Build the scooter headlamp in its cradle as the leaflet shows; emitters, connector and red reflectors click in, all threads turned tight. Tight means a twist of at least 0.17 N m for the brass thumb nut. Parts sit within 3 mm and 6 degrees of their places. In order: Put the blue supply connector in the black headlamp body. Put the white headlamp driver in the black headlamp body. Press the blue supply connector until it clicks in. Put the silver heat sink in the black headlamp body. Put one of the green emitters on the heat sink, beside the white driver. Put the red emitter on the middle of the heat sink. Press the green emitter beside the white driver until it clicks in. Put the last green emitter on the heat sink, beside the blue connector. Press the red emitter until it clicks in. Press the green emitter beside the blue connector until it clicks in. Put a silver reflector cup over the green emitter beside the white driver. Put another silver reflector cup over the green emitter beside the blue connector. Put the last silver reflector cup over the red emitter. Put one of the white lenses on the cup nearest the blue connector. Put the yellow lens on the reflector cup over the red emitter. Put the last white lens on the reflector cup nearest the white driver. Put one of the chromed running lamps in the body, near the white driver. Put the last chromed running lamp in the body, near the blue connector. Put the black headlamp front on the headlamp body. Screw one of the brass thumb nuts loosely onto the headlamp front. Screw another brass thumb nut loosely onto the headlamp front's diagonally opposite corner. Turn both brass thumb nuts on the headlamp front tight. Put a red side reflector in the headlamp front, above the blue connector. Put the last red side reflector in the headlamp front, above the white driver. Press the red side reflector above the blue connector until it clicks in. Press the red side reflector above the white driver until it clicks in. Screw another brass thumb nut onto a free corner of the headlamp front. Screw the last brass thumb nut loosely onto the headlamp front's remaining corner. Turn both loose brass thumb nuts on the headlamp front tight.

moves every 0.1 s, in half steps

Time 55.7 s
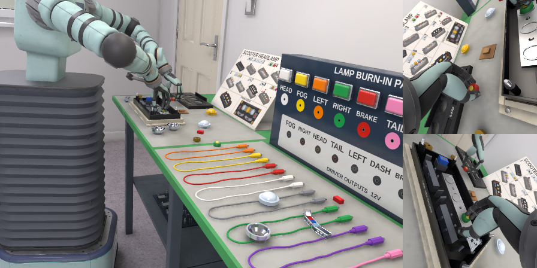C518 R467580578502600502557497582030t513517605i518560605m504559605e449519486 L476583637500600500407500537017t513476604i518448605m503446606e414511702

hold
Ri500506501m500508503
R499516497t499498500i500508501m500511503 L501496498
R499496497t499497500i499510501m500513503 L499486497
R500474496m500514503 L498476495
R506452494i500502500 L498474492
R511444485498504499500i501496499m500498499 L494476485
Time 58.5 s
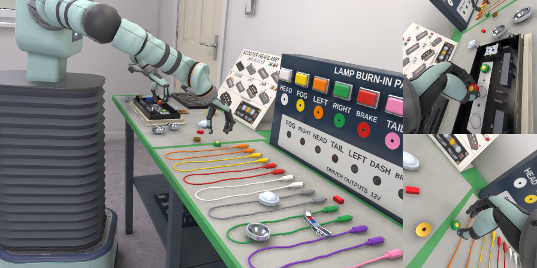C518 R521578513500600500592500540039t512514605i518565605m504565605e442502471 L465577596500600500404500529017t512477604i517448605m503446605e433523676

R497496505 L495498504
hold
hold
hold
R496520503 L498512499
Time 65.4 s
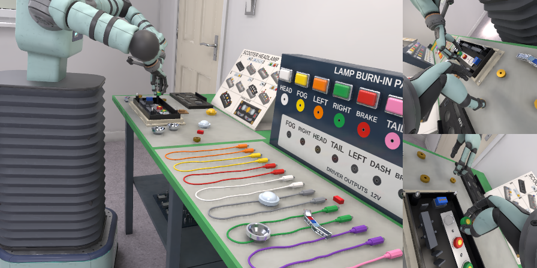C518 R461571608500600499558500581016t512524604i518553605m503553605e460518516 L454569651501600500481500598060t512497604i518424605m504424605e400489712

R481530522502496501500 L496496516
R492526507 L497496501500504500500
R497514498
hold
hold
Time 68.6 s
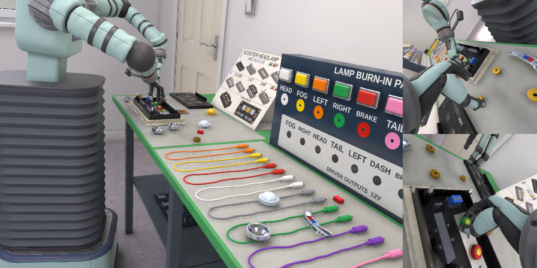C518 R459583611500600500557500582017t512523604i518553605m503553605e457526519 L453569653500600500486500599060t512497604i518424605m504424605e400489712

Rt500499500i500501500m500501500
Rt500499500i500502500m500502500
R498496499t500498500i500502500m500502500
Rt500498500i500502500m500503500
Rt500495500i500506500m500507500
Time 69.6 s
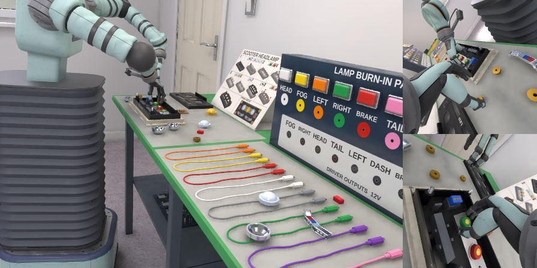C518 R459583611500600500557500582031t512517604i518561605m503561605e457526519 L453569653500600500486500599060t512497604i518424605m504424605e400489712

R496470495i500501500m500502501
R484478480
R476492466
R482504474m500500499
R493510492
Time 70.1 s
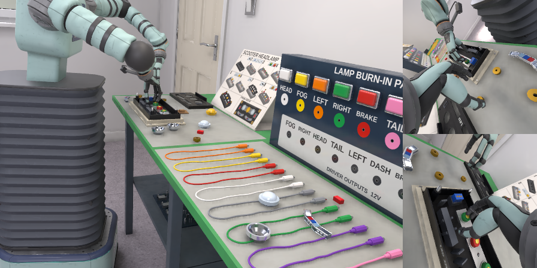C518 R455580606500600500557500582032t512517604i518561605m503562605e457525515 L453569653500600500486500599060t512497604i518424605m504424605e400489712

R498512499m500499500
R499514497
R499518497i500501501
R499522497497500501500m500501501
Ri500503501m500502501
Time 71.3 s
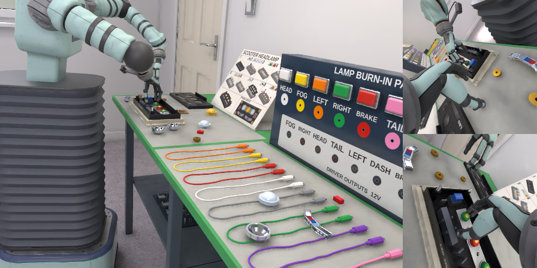C518 R455578606500600500557500582050t513510605i518573606m504573606e458525514 L452569651500600500486500599060t512497604i518424605m504424605e401489712

R512458482500504500500i499504499m499506499 L477494460
R527466460500508500500i499496500m499497500 L474494456
R545476440500514500500m499493500e502464446 L477496455
R561488424500518500500i500497500m500496500e494468433 L480498454
R570498415499520502500 L479498456
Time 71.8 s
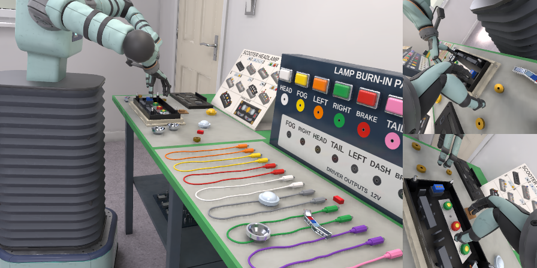C518 R463571596501600500563499577061t513503604i518577605m503577605e458516502 L447569641500600501486500599060t512497604i518424605m504424605e404489710

R572502412499520502500 L478498458
R573502410500520500500 L478498458
R573504410499520497500 L476498457
R572504412499522497500 L478496458e529498484
R572504412500522500500 L483496465
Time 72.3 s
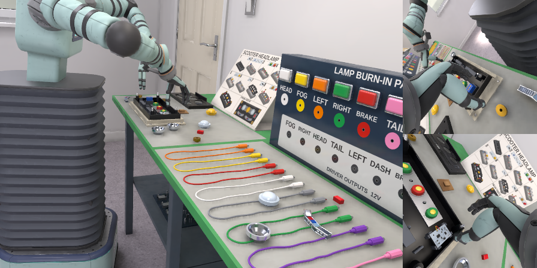C518 R483572572500600500577500564060t513503604i518575605m503576605e451511484 L441569630500600501486499599060t512497604i518424605m504424605e410489707

R572502412500520500500 L487498474
R572502412498520499500e483476470 L492498486
R572504412498522499500e486476476
R571502414500522500500
R571502414500520500500
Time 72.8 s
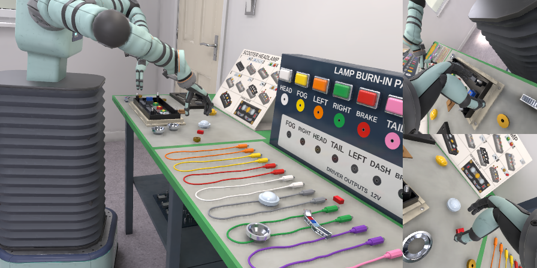C518 R503574547500600500588500547060t513503604i518575605m503576605e446505476 L439569625500600500486500599060t512497604i518424605m504424605e412489706

R572502412498520499500
R572504412499522497500
R571502414499522497500
R571502414498520499500
R571502414500520500500
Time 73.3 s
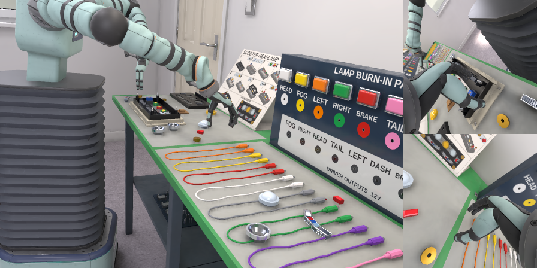C518 R525575520500600500596500527060t513503604i518575605m503576605e446504475 L439569625500600500486500599060t512497604i518424605m504424605e412489706

R569502417500520500500
R556502433498518499500
R540500453499512497500
R520498477499506497500
hold
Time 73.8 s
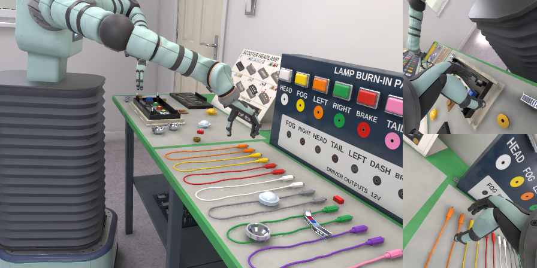C518 R538576504500600500599500514060t513503604i518575605m503576605e449507480 L439569625500600500486500599060t512497604i518424605m504424605e412489706

R497496501
hold
hold
hold
R495498504 L497498501
hold
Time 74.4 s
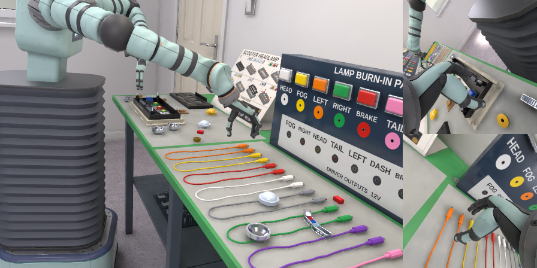C518 R539577504500600500599500514060t513503604i518575605m503576605e449507480 L439569625500600500486500599060t512497604i518424605m504424605e412489706

R496496503 L497498501
hold
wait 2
B501497498
B503489494
L499498497 B507477488
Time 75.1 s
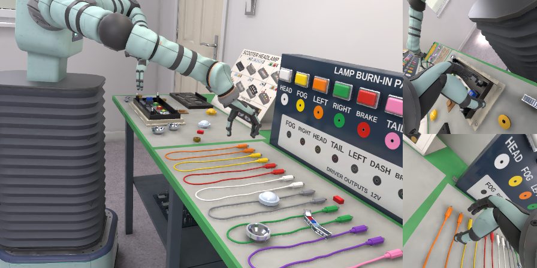C518 R538576502500600499599500513060t513503604i518575605m503576605e449507477 L440569624500600500487500599060t512497604i518424605m504424605e413489704

B510466483
B512457478
B514449473
L496496495500500500500 B516443470
B517440469
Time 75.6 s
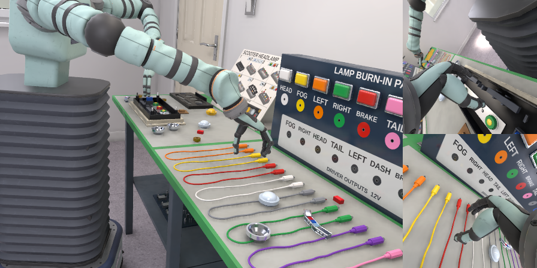C518 R541577462500600500600500504060t513503604i518575605m503576605e449507447 L454569592500600500496500600060t512497604i518424605m504424605e434489675

B518439468
L497498501 B517439467
B516441469
B515446472
B513454476
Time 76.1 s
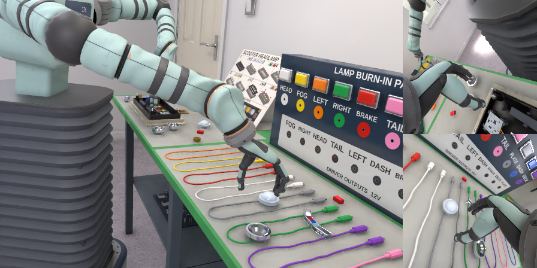C518 R538577411500600500600500492060t513503604i518575605m503576605e445507406 L467569550500600500508500600060t512497604i518424605m504424605e457489636

B511463480
B508473485
B505484491
hold
hold
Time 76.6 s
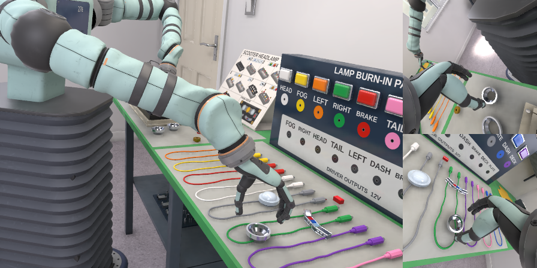C518 R535577390500600500599500488060t513503604i518575605m503576605e442507390 L471569533500600500513500599060t512497604i518424605m504424605e465489619

R499504511 L498524508 B500500500
R501518510 L499550506500498500500
R503526504500498500500 L497558501500498500500
R502526501 L497556501
R498522503 L496542503
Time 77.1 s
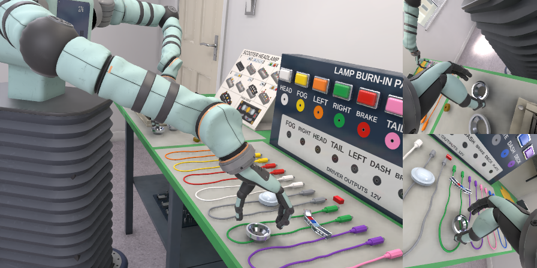C518 R536582392500600500599500489060t513503604i518575605m503576605e444511393 L471581534500600500512500599060t512497604i518424605m504424605e466497618

R495518504 L496526503
R496512503 L496516503
R499508502 L497512501
R497504501
R497500501
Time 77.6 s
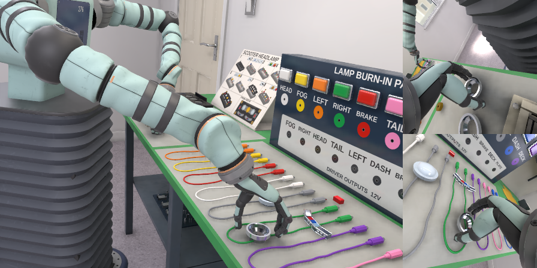C518 R536586392500600500599500489060t513503604i518575605m503576605e445513394 L471587535500600500512500599060t512497604i518424605m504424605e467501617

hold
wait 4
R496496500
hold
R497496501
hold
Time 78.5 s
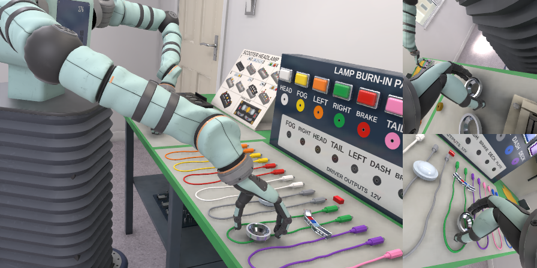C518 R536586392500600500599500489060t513503604i518575605m503576605e445513394 L471586535500600500512500599060t512497604i518424605m504424605e467501617

hold
Rt500506500i500494500m500494500 Lt500494500i500506500m500506500
Rt500511500i500489500m500489500 Lt500488500i500512500m500511500
Rt500512500i500488500m500488500 Lt500488500i500512500m500512500
Rt500502500i500499500m500499500 Lt500498500i500501500m500501500
Rt500507500i500496500m500499500 Lt501493499i500504499m500501499
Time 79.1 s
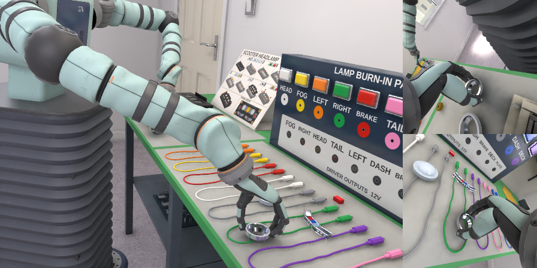C518 R536586392500600500599500489043t513511605i518566605m503567605e445513394 L471586535500600500512500599043t512489604i518433605m504433605e467501617

Rt501514498i500493499m500497499 Lt501486498i500507499m500503499
Rt501518497i500488498m500494499 Lt501482497i499512499m500506499
Rm500494499 Lm500506499
R497484501t501517497i499487498m500492499 L498486499t501483497i499512498m500508499
R497464501 L498466499i500512498
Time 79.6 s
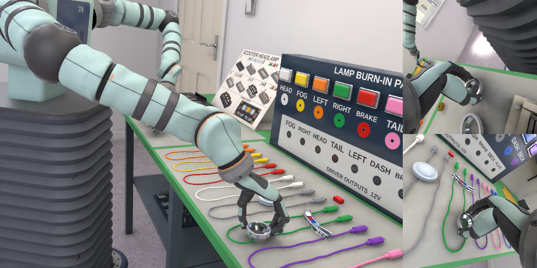C518 R536584392500600500599500488038t513515605i518564605m503566605e444513394 L471584535500600500512500599038t512486604i518436605m503434605e467500617

R493454508t501517496 L497458501
R487458523500496500500 L499466502500498500500
R475466548500492500500 L503474502500496500500
R462474577500486500500 L506478501500492500500
R453478597500482500500 L510480503500488500500
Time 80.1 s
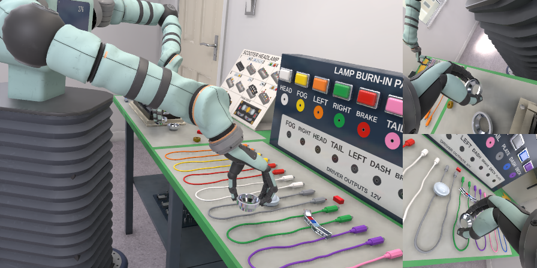C518 R530575405501600499600499496038t513515604i518564605m503566605e440506388 L472577535500600500507500600038t512486604i518436605m503434605e465495619

R448482606502480501500 L514482503500486500500
R447486608502480501500e496490495 L520482505500480500500
R448488609502480501500 L530480508500470500500
R449488607502480501500 L537478507498464499500
R449488607502480501500 L537478507498464499500
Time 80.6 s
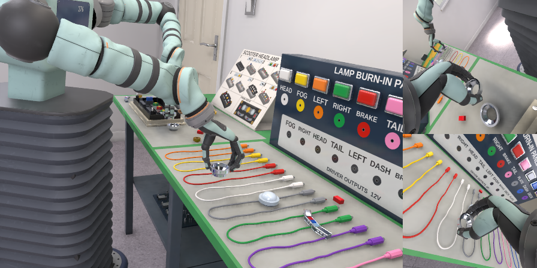C518 R517572434501600499599499515038t513515604i518564605m503566605e438504387 L480572536500600499482501598038t512486604i518436605m503434605e463493622

R448486606502478501500 L537478507501464498500
R448486606499478502500 L537476507501464498500
R449488604499480502500 L533478507500468500500
R450488605502480501500 L525482505500474500500
R450486605502480501500e538512535 L517488503501482498500
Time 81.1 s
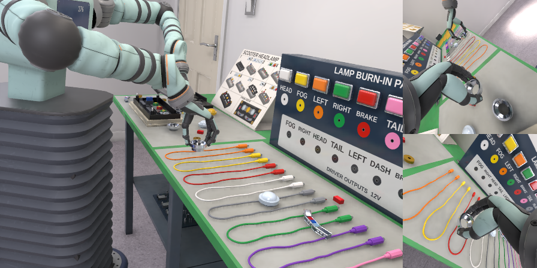C518 R505570460500600500595500532038t513515604i518564605m503566605e444508392 L489567538500600500456500590038t512486604i518436605m503434605e461493623

R449486604502480501500e541512541
R449486604500480500500e542516548
R449486604500480500500e542518556
R453488593502482501500e539514556
R462490573502486501500
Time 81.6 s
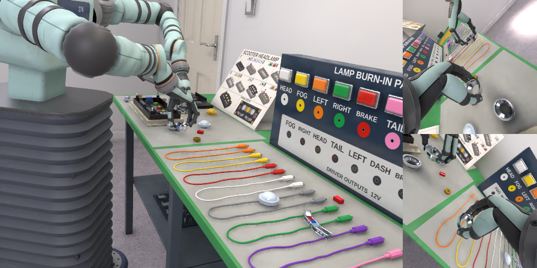C518 R493567489500600500588500548038t513515604i518564605m503566605e455512405 L490567538500600500453500588038t512486604i518436605m503434605e461493623

R476492546500492500500
R489496519
hold
hold
hold
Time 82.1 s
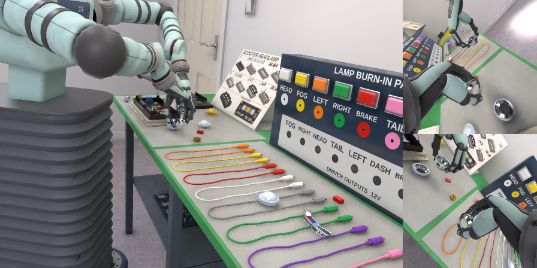C518 R490566495500600500586500551038t513515604i518564605m503566605e458512410 L490567538500600500453500588038t512486604i518436605m503434605e461493623

Rt500518497i500489498
hold
R499498497 L497496498
hold
hold
hold
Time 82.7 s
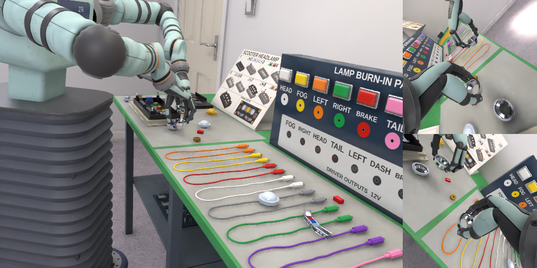C518 R490566495500600500586500551038t512515605i518564605m503566605e458512409 L490567538500600500453500588038t512486604i518436605m503434605e461493623

B500502503
B498507513
B496514528
B494521542
B493526553
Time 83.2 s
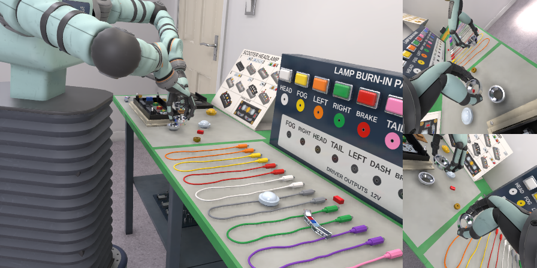C518 R490566507500600500581500558038t512515605i518564605m503566605e465512421 L486567550500600501446500584038t512486604i518436605m503434605e451493635

B491531562
B490534569
Lt502482497i499511498 B489536572
B489535571
B490533567
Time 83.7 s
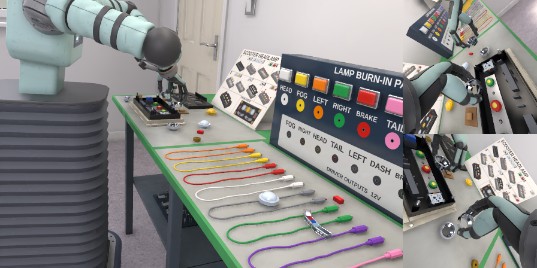C518 R484566549500600500566500575038t512515605i518564605m503566605e481512462 L471567590500600500428500570038t513486604i518436605m503434605e412493665

L497496496500500500500 B491530561
B492526552
B494520540
B497513526
B499506511
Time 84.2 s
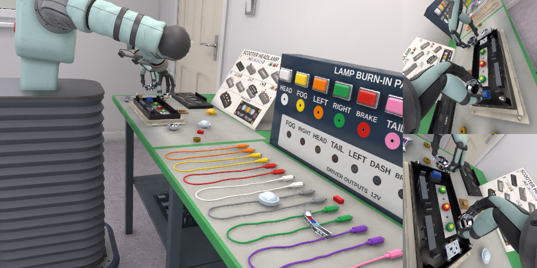C518 R471566582500600499550500587038t512515605i518564605m503566605e485512492 L449567619500600500416501554038t513486605i518436605m503434605e382493680

hold
hold
Rt502518496i499489498m501493498
hold
hold
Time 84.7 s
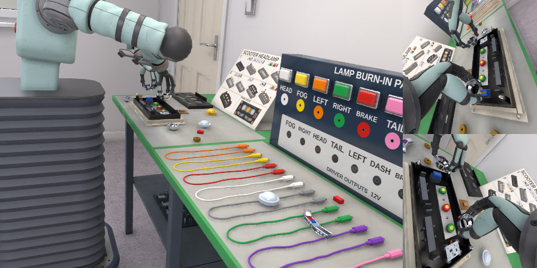C518 R471566583500600500549500587038t513515605i518564605m504566605e485512493 L449567620500600500415500553038t513486605i518436605m503434605e381493680

hold
R499498497
hold
hold
R495518497
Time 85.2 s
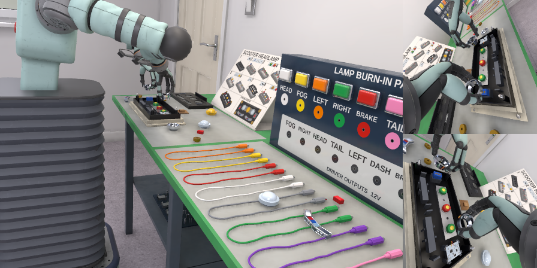C518 R470566583500600500549500587038t513515605i518564605m504566605e485513493 L449567620500600500415500553038t513486605i518436605m503434605e381493680

R493538496
R495544497
R497542498
R499534497
R499524497
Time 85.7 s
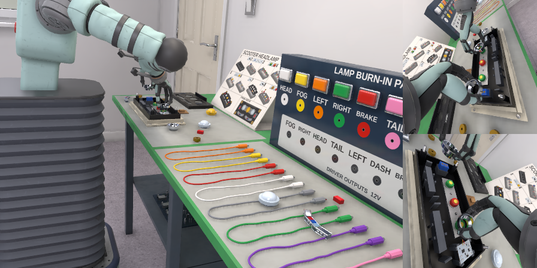C518 R470577582500600500549500587038t513515605i518564605m504566605e482520493 L449567620500600500415500553038t513486605i518436605m503434605e381493680

R498516499
R498510499
hold
R499498497
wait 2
Rt501514497i499491498m500495499
Rt500505500i500497500m500498500
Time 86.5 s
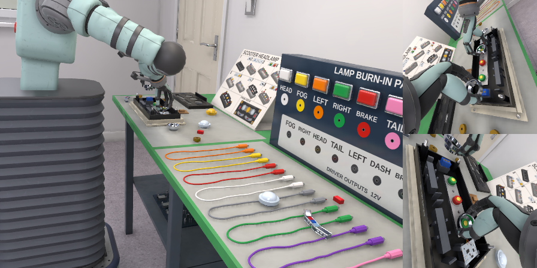C518 R470581582500600500549500587038t513514605i518564605m504566605e482522492 L449567620500600500415500553038t513486605i518436605m503434605e381493680

Rt500499500i500501500m500501500
Rt500499500i500502500
Rt500499500i500502500m500502500
Rt500498500i500502500m500503500
Rt500494500i500505500m500506500
Rt500493500i500507500m500507500
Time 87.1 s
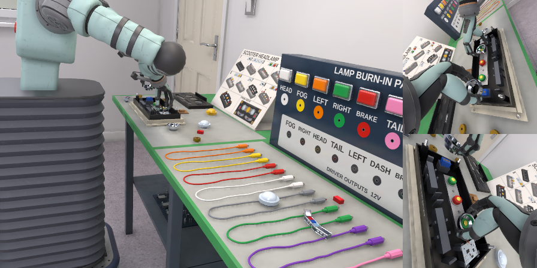C518 R470581582500600500549500587048t513509605i518569605m503571605e481522492 L449567620500600500415500553038t513486605i518436605m503434605e381493680

Rm500504500
Rt500497500i500503500m500501500
R498494499 L500498496
R498476499 L509502489500496500500t500482496
R499458497 L519506478500490500500
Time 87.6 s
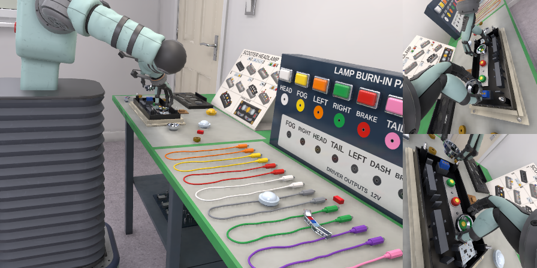C518 R470577583500600500549500587055t513505605i518573605m503573605e482521493 L450568619500600500414500552038t512486605i518436605m503434605e383494680

R501458489 L527512467500486500500
R505466478500498500500 L532516463500484500500
R515476456500494500500 L528514465501486498500
R524484433500492500500e501464429 L523510472501490498500
R533490413500492500500e493458407 L512512482500494500500
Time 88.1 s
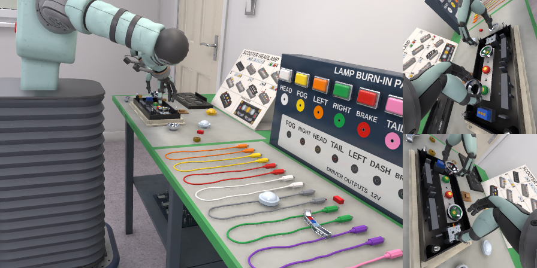C518 R474571571501600500545500589055t513505605i518573605m503573605e483514482 L458572611500600500409500541038t512486605i518436605m503434605e393504676

R538494400500490500500e481454395 L506512490500496500500
R537498401500488500500 L503510495
R534502411499490502500 L499508497
R523510438499494502500 L498506499
R513518464500496500500
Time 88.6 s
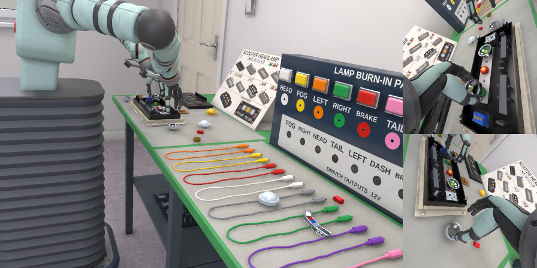C518 R482572550500600500538500592055t513505605i518573605m503573605e476503458 L458575610500600500408500540038t512486605i518436605m503434605e394507675

R505522482 Lt502482496
R502522492
R499512497
hold
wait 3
R497498501 L497496501
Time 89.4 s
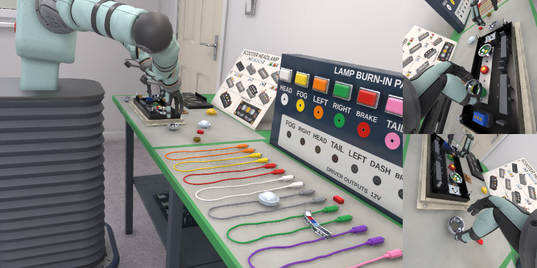C518 R483576547500600500537500593055t513505605i518573605m503573605e475505457 L458575610500600500408500540038t512486604i518436605m503434605e394507675

R496496503
hold
hold
hold
R498522499t500498500i500503500m500502500 L498508499
